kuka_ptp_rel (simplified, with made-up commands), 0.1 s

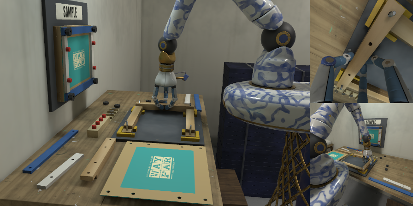R joints -4 39 -16 120 18 22 -116, 451 -78 41, 1 -6 -100, -1 100 -6, 24, tips 0 -28 147, 10 12 143, -10 12 143. Torso joints 575. Base. Camera 360 1117 384, 11 -96 -27, -99 -12 3

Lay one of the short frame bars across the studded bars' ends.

PTP_REL {A1 -0.05, A2 0.49, A3 -0.07, A4 -0.47, A5 -0.12, A6 0.52, A7 0.14}
GRIP(9.4)
